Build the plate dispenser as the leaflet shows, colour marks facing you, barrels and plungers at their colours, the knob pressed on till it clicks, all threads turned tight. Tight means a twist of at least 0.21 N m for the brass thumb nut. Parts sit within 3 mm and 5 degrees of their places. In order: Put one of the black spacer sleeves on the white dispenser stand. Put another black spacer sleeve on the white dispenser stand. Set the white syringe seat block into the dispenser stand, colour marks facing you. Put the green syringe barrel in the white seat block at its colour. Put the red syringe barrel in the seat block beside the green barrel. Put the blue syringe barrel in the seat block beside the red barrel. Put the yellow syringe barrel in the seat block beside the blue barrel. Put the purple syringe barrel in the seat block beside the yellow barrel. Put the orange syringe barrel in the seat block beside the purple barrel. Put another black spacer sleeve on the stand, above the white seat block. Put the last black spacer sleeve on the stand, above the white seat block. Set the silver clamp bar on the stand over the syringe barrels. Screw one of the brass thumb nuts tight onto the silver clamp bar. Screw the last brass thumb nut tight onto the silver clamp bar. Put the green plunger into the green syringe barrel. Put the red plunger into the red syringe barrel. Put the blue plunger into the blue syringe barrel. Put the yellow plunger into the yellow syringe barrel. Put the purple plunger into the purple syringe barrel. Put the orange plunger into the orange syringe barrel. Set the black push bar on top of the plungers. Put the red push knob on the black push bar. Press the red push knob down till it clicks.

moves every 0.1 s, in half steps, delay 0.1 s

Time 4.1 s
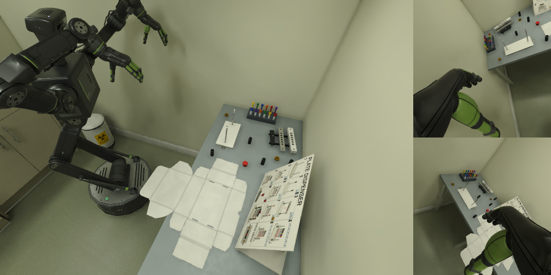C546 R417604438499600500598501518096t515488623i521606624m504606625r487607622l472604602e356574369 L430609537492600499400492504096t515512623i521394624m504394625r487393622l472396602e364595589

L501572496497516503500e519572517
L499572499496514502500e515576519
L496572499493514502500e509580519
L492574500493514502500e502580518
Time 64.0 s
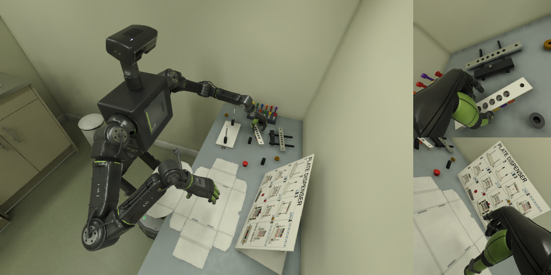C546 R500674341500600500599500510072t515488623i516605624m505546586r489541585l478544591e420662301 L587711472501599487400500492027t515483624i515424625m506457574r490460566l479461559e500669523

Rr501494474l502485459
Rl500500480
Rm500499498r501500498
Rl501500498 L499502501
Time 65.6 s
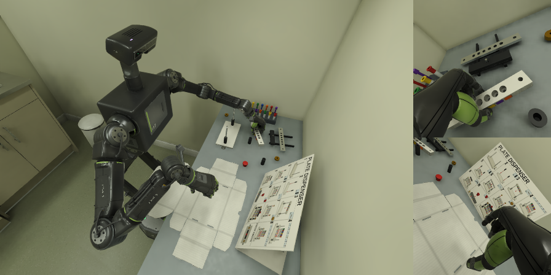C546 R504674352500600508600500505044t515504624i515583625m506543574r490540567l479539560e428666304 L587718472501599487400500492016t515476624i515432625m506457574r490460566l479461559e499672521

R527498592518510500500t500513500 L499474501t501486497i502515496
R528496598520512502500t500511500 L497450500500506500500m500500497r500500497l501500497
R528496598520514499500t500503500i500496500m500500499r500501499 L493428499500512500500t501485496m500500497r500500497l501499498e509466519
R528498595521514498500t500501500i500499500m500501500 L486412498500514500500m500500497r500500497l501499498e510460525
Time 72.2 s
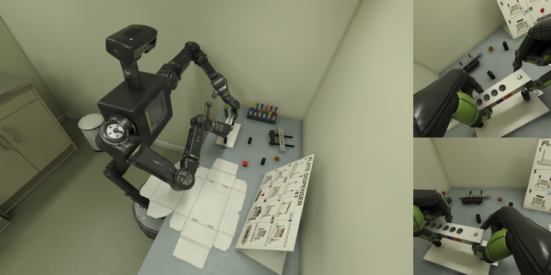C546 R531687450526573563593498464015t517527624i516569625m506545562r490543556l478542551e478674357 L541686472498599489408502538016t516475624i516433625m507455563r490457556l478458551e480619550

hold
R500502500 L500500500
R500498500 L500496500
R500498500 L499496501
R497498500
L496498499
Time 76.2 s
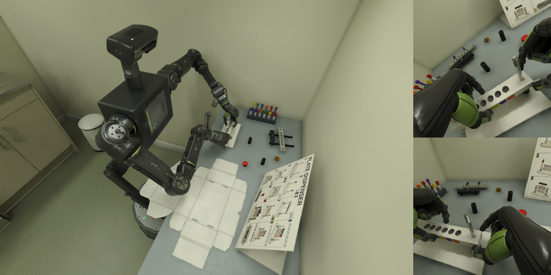C546 R529700445524575562593499464027t515518624i515577625m506544566r490542558l478541553e473678351 L542698473497599489407501537027t515483624i515424625m507456567r490459558l478459553e481627550

R478452426483490507500t500499500m500500506r500500504l500499503e510456439 L526460507503488500500t500494501i500505500
R477460409476486508500i500499500m500500505r500499503l501498503e506446425 L550474510503482500500t500494500i500505500
R478468402472484510500r500500502l501499503e499440421 L574486516503474500500i500502500l500500502
R478472399472484510500m500500502r500500502e489440423 L589492521504468498500t500493499i500507499m500500499r500499499l500499500
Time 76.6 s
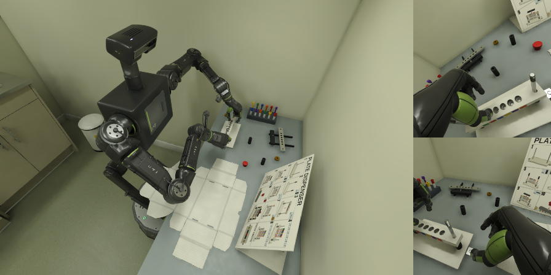C546 R525691426515585551596499473027t515517624i515576625m506543573r490541563l479539557e473667335 L552692476498600491403501524018t515476624i515429626m507456574r490460566l479461559e483637548

R478474399471486509500r500500502l500500502e483440426 L592496526504466498500t500498500i500503500m499500500r500499500
R476476398471486509500r500500502e477440430 L591498534506466500500t501493499i501507499m500500498r500499498l500499499
R475476399471484506500l500500501e468440431 L589498542506466500500t500501500i500499500m500500501r500500501l500500501
R475476399471484506500r500499501 L583498548506466497500
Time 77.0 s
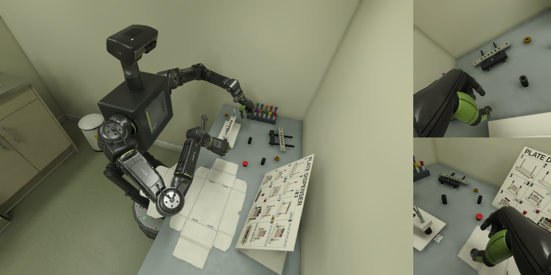C546 R520687403506595532599499484027t515517624i515576625m506543574r490541565l479539559e468654319 L573692484500600493400500499010t516471624i516435625m506456573r490459565l479460559e492653539

R475476399471484506500 L579498558506464497500
R477476401472484504500 L578496563506464500500
R477478406473486503500 L577498564506466500500
R479480413475488501500 L575500563506466500500
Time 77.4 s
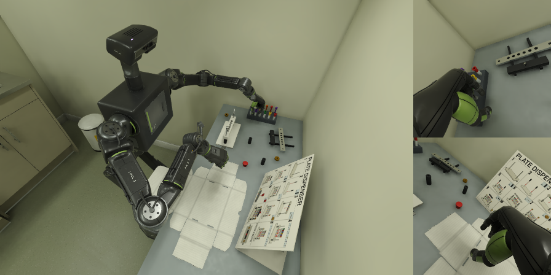C546 R516683383501599513600500495027t515517624i515576625m506543574r490540566l479539559e457644306 L588692496500600496403499476014t515474624i515432625m506456575r490460566l479461560e501658530

R484484434480490501500 L571504559506468500500
R488490457486494501500e477478484 L562510551506472500500
R492494479e488482489 L541518535504478498500
R497496494499498501500e499494499 L521520519503486497500
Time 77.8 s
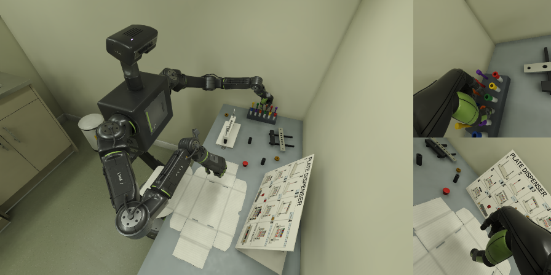C546 R513680370500600500600500501027t515517624i515576625m506543574r490540566l479539559e450639302 L603694507499600498411498455014t515474624i515432625m506456575r490460566l479461560e509658520

L506512508503492497500
hold
L497498500
hold
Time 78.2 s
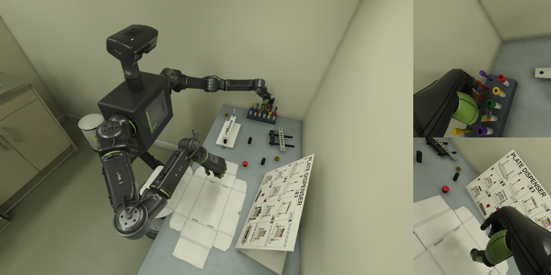C546 R513680370499600500600501502027t515517624i515576625m506543574r490540566l479539559e450639302 L605697509500600499413500450014t515474624i515432625m506456575r490460566l479461560e510659519

L497498500
L499506499
L498516496
L498526496
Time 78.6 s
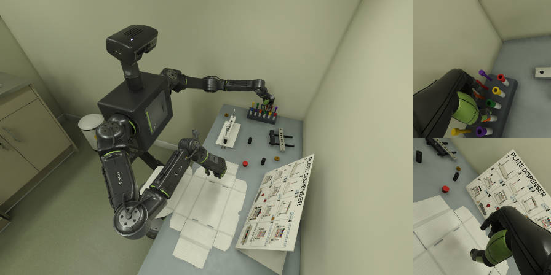C546 R513680370499600500600501502027t515517624i515576625m506543574r490540566l479539559e450639302 L605700509500600499413500450014t515474624i515432625m506456575r490460566l479461560e510660519

L497528497t500496500i500504500
L499520499
L497510500
Lt500497500i500504500
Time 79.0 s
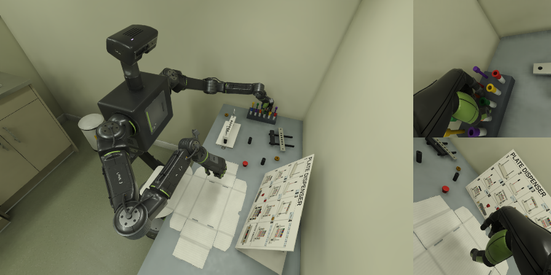C546 R513680370499600500600501502027t515517624i515576625m506543574r490540566l479539559e450639302 L605704509500600499413500450008t515470624i516436625m506456575r490460566l479461560e509661518

Lt500497500i500504500
Li500504500
L499496499t500497500i500504500
Lt499497500i500504500
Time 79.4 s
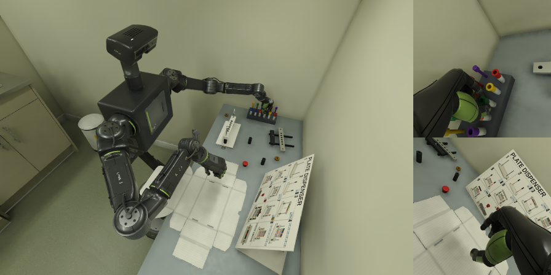C546 R513680370499600500600501502027t515517624i515576625m506543574r490540566l479539559e450639302 L605704509500600500413500450004t515467624i516440625m506456575r490460566l479461560e509661518

L499494499t500496500i501505500
L497480497t500498499i500503499m500500499r500500499l500500499
L496464499500502500500t501494498i501506497m500500497r500500497l500500497e506482508
L491450498500508500500i501506497l501500497
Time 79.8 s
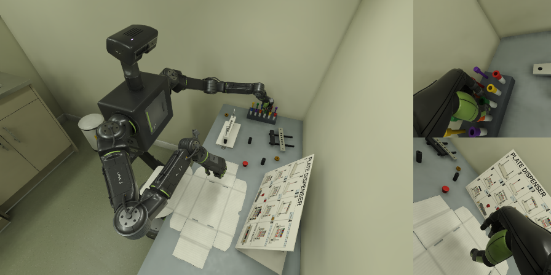C546 R513680370499600500600501502027t515517624i515576625m506543574r490540566l479539559e450639302 L605701509500600500413500451003t515467624i516442625m506456574r490460565l478461559e509660519

R496498499 L487446494500514500500t501491498i501507498m500500497r500500497
L474454490500524500500m500500497r500500497l501499497
L461466484500534500500m500500497
L455474481500538500500i501508498m500500497r500500497
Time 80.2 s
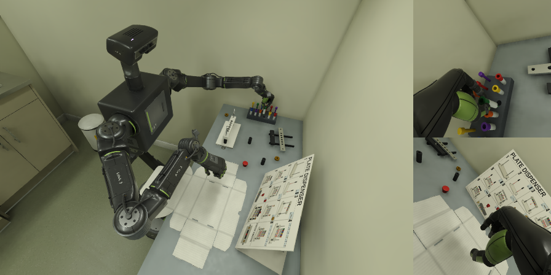C546 R513680370499600500600501502027t515517624i515576625m506543574r490540566l479539559e450639302 L599691506501600500405501470001t515466624i516442625m507456569r490460561l479460555e505656526

L452476481500538500500t502492498m500500497r500500497l500500498
L451478480499538501500m500500497l500500498
L452478478499538501500m500500497r500499497l500500498
L454478480500538500500
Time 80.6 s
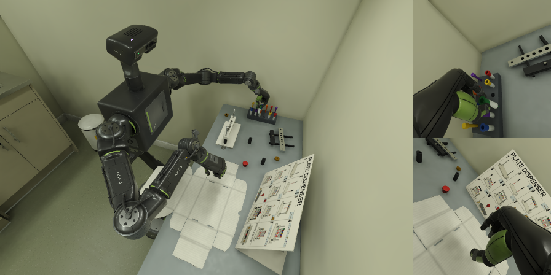C546 R513680370499600500600501502027t515517624i515576625m506543574r490540566l479539559e450639302 L590687502500600500400500495002t515466624i516442626m507456566r490460559l479460553e498652535

L452480481500536500500i501508497m500500497l500499498
L451480480499536501500r500499498
L451478480499538501500
L452478481500538500500
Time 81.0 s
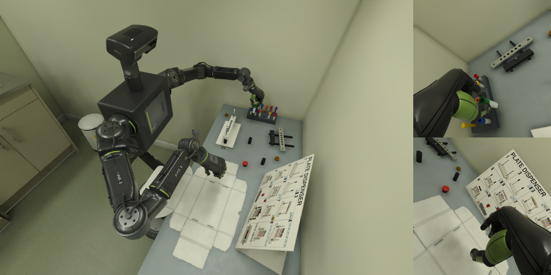C546 R513680370499600500600501502027t515517624i515576625m506543574r490540566l479539559e450639302 L580683498500600500403501524002t515466624i516442625m507456564r490458556l478459551e491645542

L452480481500536500500m500499499r499499499l500499500
L451480480499536501500
L451480480499538501500
L452480481500538500500t501493498i501506498r500499500
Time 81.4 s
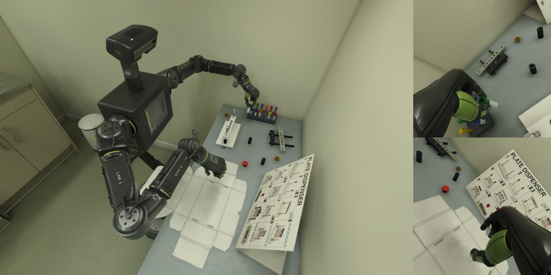C546 R513680370499600500600501502027t515517624i515576625m506543574r490540566l479539559e450639302 L568678493501600500416501554002t515466624i516442625m507455563r490457556l478458551e485636547

L452480481500536500500t501492498i501507498
L452480481499536501500
L451478480499538501500t501493498i501506498m500501501r500500501l501501501
L451480480500538500500i501507498
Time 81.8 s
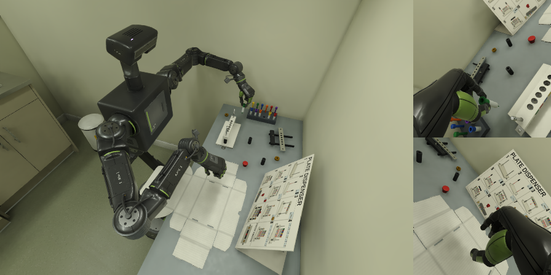C546 R513680370499600500600501502027t515517624i515576625m506543574r490540566l479539559e450639302 L558674489501600500434501575002t515466624i516442625m507455563r490457556l478458551e481624550

L451482480500538500500t501492498i501508498
L451482480499538501500i501508497
L452486481499536501500t502494498i501506498
L458500484500532500500t502496499i501504499m500500502r500501501l500500501
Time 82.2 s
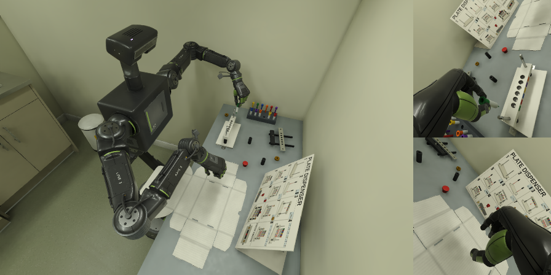C546 R513680370499600500600501502027t515517624i515576625m506543574r490540566l479539559e450639302 L549672485501600499455501589002t515466624i516442625m507456564r490457557l479459552e478618550

L468516487500526500500m500500503r500501502l500501502
L483532492500514500500t501496499r500501502
L493544496t500496499m500500502r500501502
L497544500
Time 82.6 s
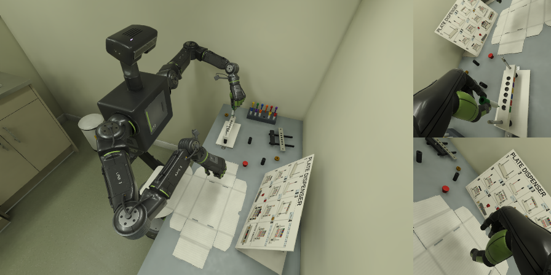C546 R513680370499600500600501502027t515517624i515576625m506543574r490540566l479539559e450639302 L545680483501600499466501594002t516466624i516441626m507456567r490459559l478460554e479619550

L497536500500500500500
L497518500
L499504499
hold
